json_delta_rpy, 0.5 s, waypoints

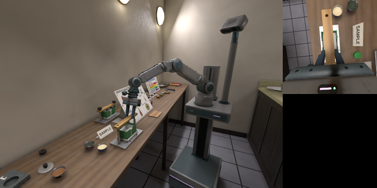R 724 -302 142, 33 5 -94, 15 -99 -1, 31. Base. Camera 1310 234 516, -77 -58 -27, -60 80 -1

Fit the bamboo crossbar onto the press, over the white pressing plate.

{"arm": {"position": {"x": 0.4, "y": -0.2, "z": -11.7}, "grip": 0.16}, "base": {"forward": -0.2, "left": 0.0, "turn_left": 0.0}}
